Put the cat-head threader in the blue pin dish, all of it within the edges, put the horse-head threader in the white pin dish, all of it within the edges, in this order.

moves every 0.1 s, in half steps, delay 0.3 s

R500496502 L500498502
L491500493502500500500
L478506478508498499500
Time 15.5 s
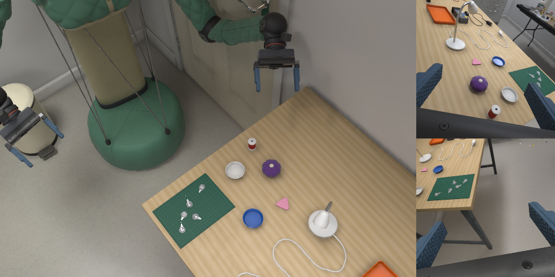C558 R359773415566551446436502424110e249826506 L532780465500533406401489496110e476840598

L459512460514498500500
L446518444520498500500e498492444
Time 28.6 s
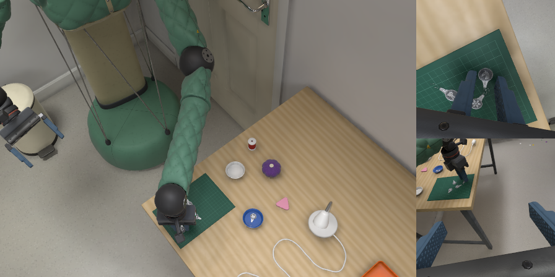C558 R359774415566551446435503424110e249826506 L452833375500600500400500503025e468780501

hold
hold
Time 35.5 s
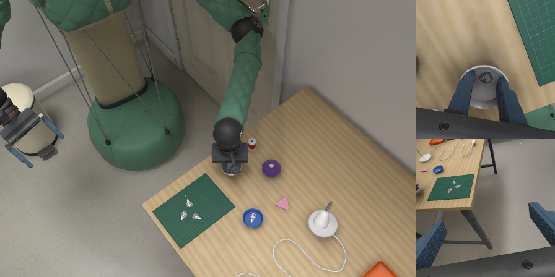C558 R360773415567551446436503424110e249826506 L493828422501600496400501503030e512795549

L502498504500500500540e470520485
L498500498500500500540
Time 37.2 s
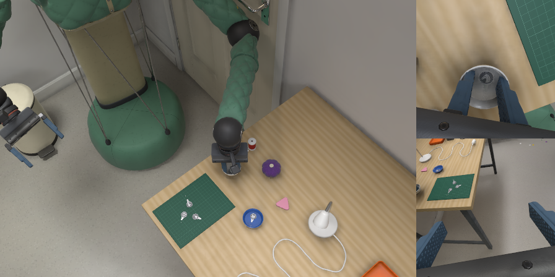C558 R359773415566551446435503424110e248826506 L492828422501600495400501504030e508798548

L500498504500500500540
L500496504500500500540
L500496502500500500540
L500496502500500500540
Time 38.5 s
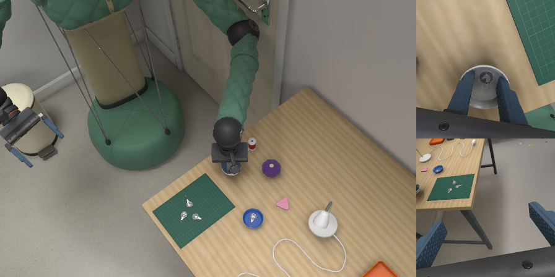C558 R359773415566551446436503424110e248826506 L492828422501600495400501504030e508798548

L500496502500500500540
L500496502500500500540
L500496502500500500540
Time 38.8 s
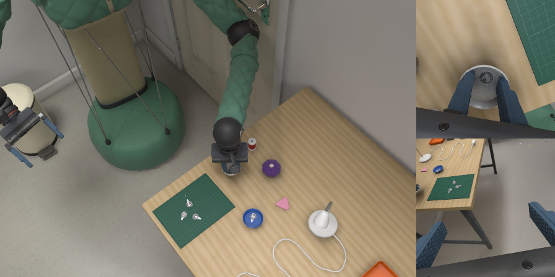C558 R359773415566551446436503424110e248826506 L492828422501600495400501504030e508798548

L500498504500500500540
L502496504500500500540
L502496502500500500540
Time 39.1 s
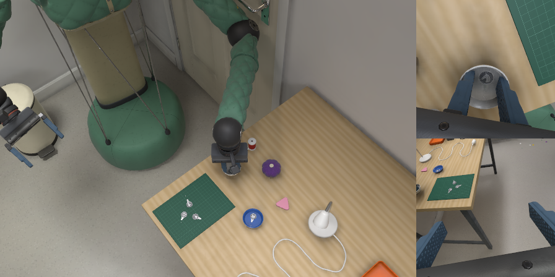C558 R359773415566551446436503424110e248826506 L492828422501600495400501504030e508798547

L500496502498500500540
L498498502498500500540
L500498504500500500540
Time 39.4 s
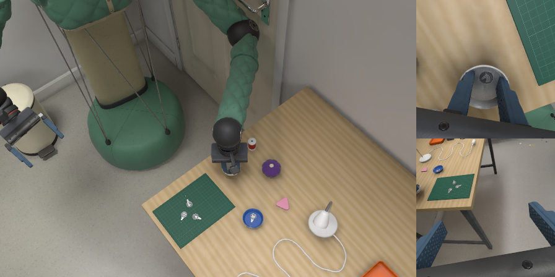C558 R359773415566551446436503424110e248826506 L492828422501600495400501504030e508798547

L500496502500500500540
L500496502500500500540
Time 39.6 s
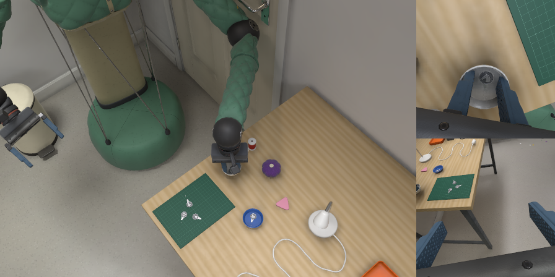C558 R359773415566551446436503424110e248826506 L492828422501600495400501504030e508798548

L500496502500500500540
L502498502500500500540
L502496502500500500540
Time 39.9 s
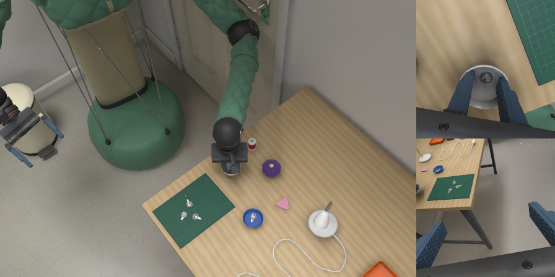C558 R359773415566551446436503424110e248826506 L492828422501600495400501504030e508798548

L500496504500500500540
L500496504500500500540
L500498502500500500540
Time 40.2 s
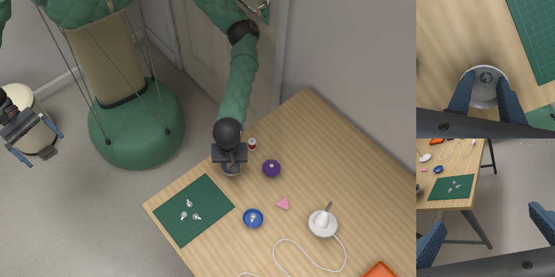C558 R359773415566551446436503424110e248826506 L492828422501600495400501504030e508798547

L500498502500500500540
L500496502500500500540
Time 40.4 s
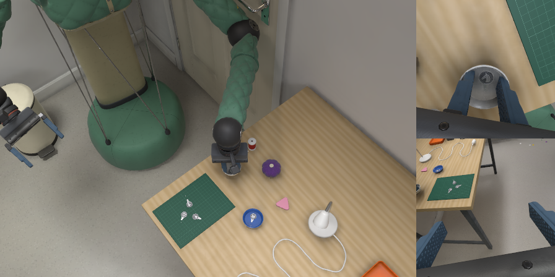C558 R359773415566551446436503424110e248826506 L492828422501600495400501504030e508798547

L500496504500500500540
L500496502498500500540
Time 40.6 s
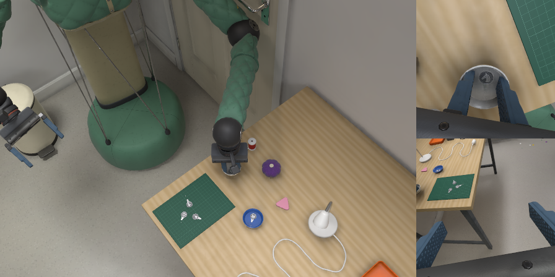C558 R359773415566551446436503424110e248826506 L492828422501600495400501504030e508798547

L500498502498500500540
L500496502500500500540
L500496504500500500540
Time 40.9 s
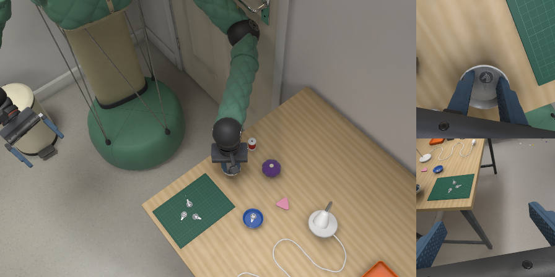C558 R359773415566551446436503424110e248826506 L492828422501600495400502504030e508798547

L500496502500500500540
L502498502500500502540
L500498502500500502540
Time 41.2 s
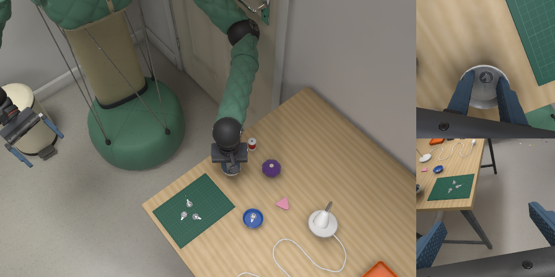C558 R359773415566551446436503424110e248826506 L492828422501600495400502504030e508798548

L500498504500500500540
L500496504500500500540
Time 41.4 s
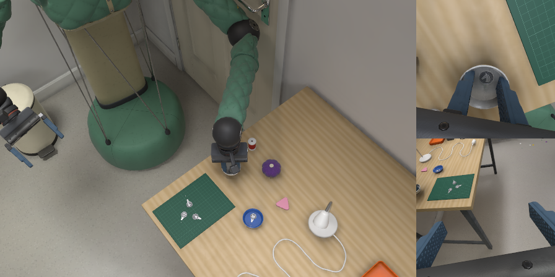C558 R359773415566551446436503424110e248826506 L492828422501600495400502504030e508798548

L500496502500500500540
L500496502500500500540
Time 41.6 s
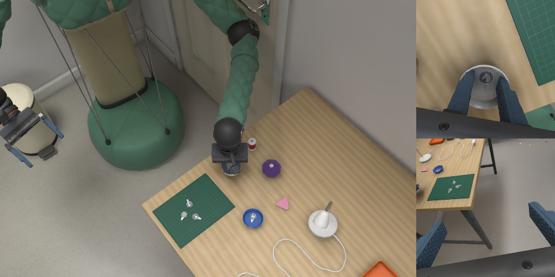C558 R359773415566551446436503424110e248826506 L492828422501600495400501504030e508798548

L500496502500500500540
L502496502500500500540
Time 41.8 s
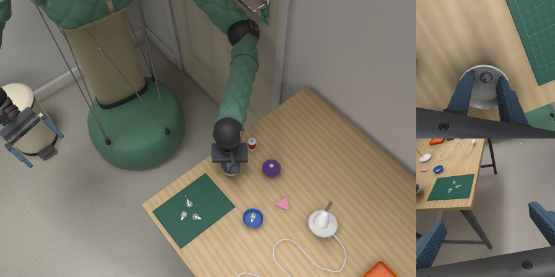C558 R359773415566551446436503424110e248826506 L492828422501600495400501504030e508798547

L500498502498500500540
L500498504498500500540
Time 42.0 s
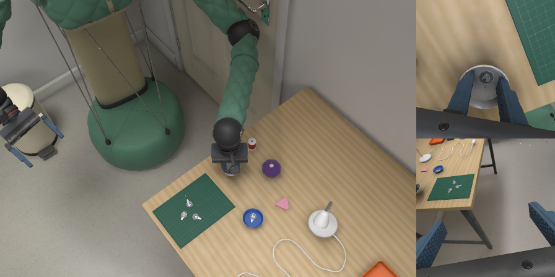C558 R359773415566551446436503424110e248826506 L492828422501600495400501504030e508798547

L500496504500500500540
L500496502500500500540
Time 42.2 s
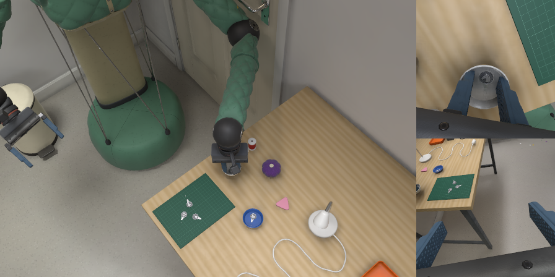C558 R359773415566551446436503424110e248826506 L492828422501600495400501504030e508798547

L500498502500500500540
L500498502500500500540
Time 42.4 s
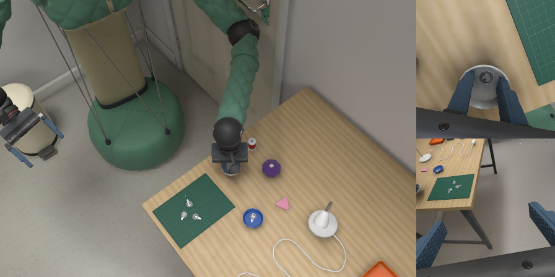C558 R359773415566551446436503424110e248826506 L492828422501600495400501504030e508798548

L500496502500500500540
L500496502500500500540
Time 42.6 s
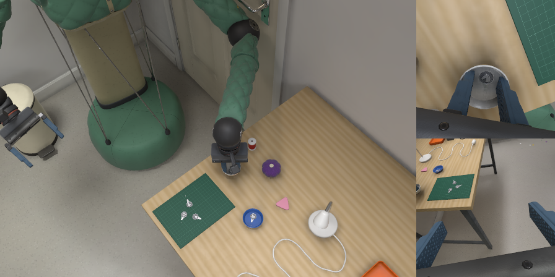C558 R359773415566551446436503424110e248826506 L492828422501600495400501504031e508798548

L502496504500500500540
L500496504500500500540
L500496502500500500540
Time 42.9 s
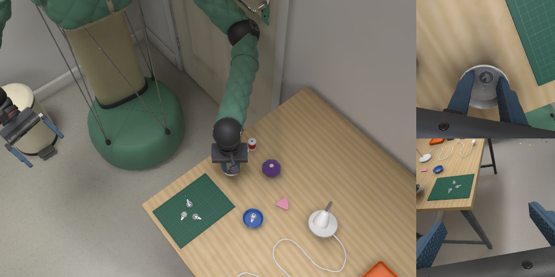C558 R359773415566551446436503424110e248826506 L492828422501600495400501504031e508798547

L500498502500500500540
L500498502500500500540
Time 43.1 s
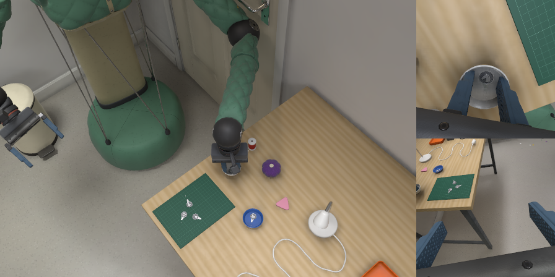C558 R359773415566551446436503424110e248826506 L492828422501600495400501504031e508798548

L500496504498500500540
L500496502498500500540
